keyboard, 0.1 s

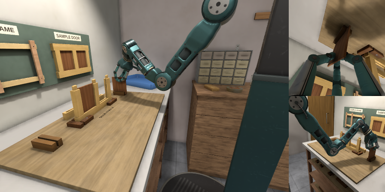R -170 177 856, -48 87 15, -25 3 -97, 0, tips 0 -12 151, 6 3 149, -5 3 151. Base. Camera 1118, 0 32 95, 100 1 0

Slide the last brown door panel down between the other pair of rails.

> a1 r10 s1 z23
